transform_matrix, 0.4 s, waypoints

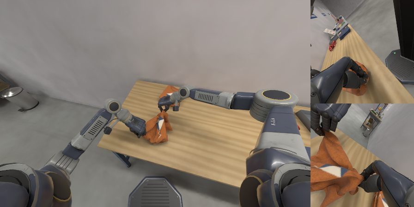R 542 -56 962, 0 0 -100, 37 93 0, 0, tips 14 39 125, 25 49 125, 6 49 125, -10 43 56, -22 42 51. L 367 92 965, 0 1 -100, 30 96 1, 0, tips 13 -39 125, 24 -47 125, 6 -52 126, -10 -43 56, -22 -42 51. Base. Head 0 49. Camera 112 0 1535, 66 0 -75, 0 -100 0
right matrix: -0.927 0.374 0.001 0.542 0.374 0.927 -0.003 -0.056 -0.002 -0.002 -1.000 0.962; gripper: 0.000; thumb: 0.014 0.039 0.125; index: 0.025 0.049 0.125; middle: 0.006 0.049 0.125; ring: -0.010 0.043 0.056; little: -0.022 0.042 0.051
left matrix: -0.955 0.296 -0.001 0.367 0.296 0.955 0.005 0.092 0.002 0.005 -1.000 0.965; gripper: 0.000; thumb: 0.013 -0.039 0.125; index: 0.024 -0.047 0.125; middle: 0.006 -0.052 0.126; ring: -0.010 -0.043 0.056; little: -0.022 -0.042 0.051
base: 0.000 0.000 0.000
head: -0.001 0.851

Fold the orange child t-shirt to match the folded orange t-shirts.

right matrix: -0.928 0.373 -0.001 0.542 0.373 0.928 -0.003 -0.055 0.000 -0.003 -1.000 0.961; thumb: 0.021 0.083 0.099; index: 0.016 0.029 0.114; middle: 0.004 0.030 0.112; ring: -0.011 0.043 0.056; little: -0.021 0.041 0.052
left matrix: -0.955 0.297 -0.003 0.368 0.297 0.955 0.006 0.093 0.004 0.005 -1.000 0.964; thumb: 0.021 -0.083 0.100; index: 0.016 -0.028 0.115; middle: 0.004 -0.031 0.113; ring: -0.011 -0.043 0.056; little: -0.021 -0.041 0.051
head: 0.002 0.851
